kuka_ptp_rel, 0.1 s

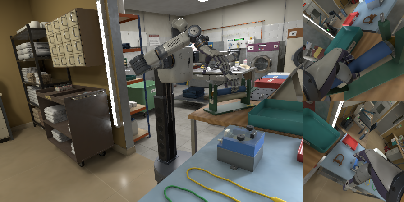R joints 89 72 -62 114 -104 86 -140, 519 -339 324, 0 0 -100, 100 0 0, 96, tips 15 -12 123, 21 106 124, 4 106 125, -13 107 122, -28 104 102. L joints 87 42 -96 130 49 -69 68, 451 58 140, 0 0 -100, -88 48 0, 38, tips 15 -20 124, 21 -73 125, 4 -73 126, -12 -73 121, -28 -70 109. Torso joints 729. Base. Camera 926 -1238 444, -67 69 -26, 73 68 -8

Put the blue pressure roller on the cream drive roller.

L: GRIP(23.6)
